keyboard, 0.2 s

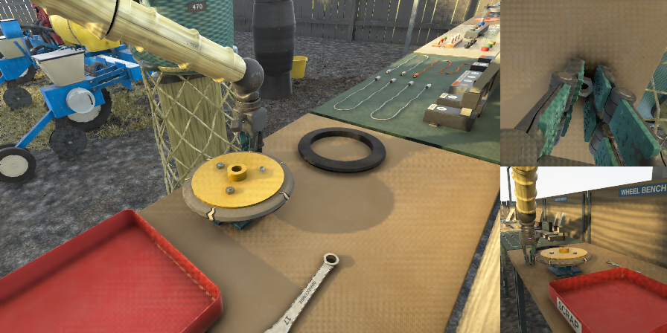R -24 442 727, 0 100 0, -71 0 71, 12. Base. Camera 462, -4 55 83, 100 7 0

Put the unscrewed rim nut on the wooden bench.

> r9 z11
